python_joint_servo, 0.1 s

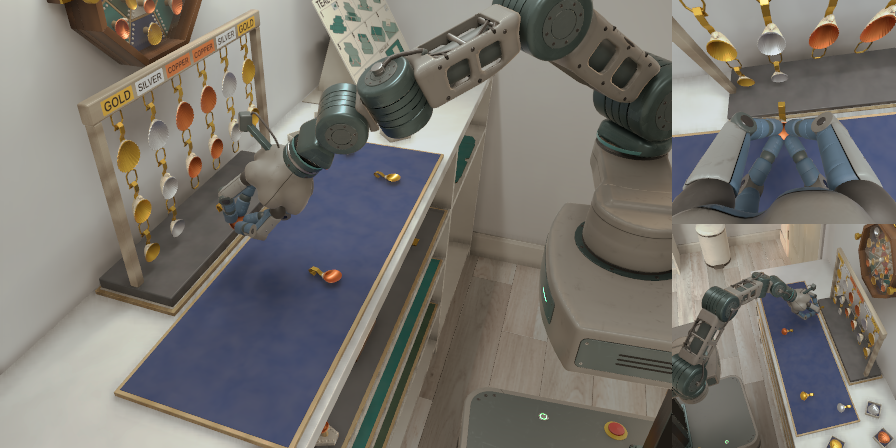R joints 90 -126 49 72 29 23 164, 641 63 111, 66 -8 -75, -65 -55 -52, 11, tips 0 -16 157, 15 0 156, 0 14 156, -15 0 157. Torso joints 512. Base. Camera 287 772 631, 22 -79 -57, -97 -26 -2
arm.servo_j([1.579, -2.201, 0.858, 1.254, 0.506, 0.394, 2.860])
arm.gripper.move(0.011)
arm.move_thumb(0.000, -0.016, 0.157)
arm.move_index(0.015, 0.000, 0.156)
arm.move_middle(0.000, 0.014, 0.156)
arm.move_ring(-0.015, 0.000, 0.157)
torso.move(0.512)
base.move(0.000, 0.000, 0.000)

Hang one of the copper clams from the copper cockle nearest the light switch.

arm.servo_j([1.552, -2.179, 0.771, 1.462, 0.509, 0.230, 2.902])
arm.gripper.move(0.000)
arm.move_thumb(0.000, -0.009, 0.154)
arm.move_index(0.005, 0.000, 0.151)
arm.move_middle(0.000, 0.004, 0.152)
arm.move_ring(-0.004, 0.000, 0.151)
torso.move(0.513)
